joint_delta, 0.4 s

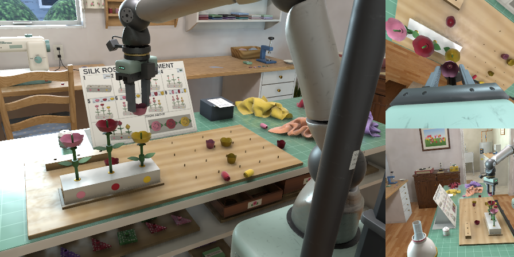R joints -38 16 3 91 -1 73 9, 414 323 254, 0 0 -100, 54 -84 0, 46. Torso joints 442. Camera -359 564 526, 82 -43 -39, -45 -89 3

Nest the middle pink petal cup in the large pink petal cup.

R412624491286498588611499
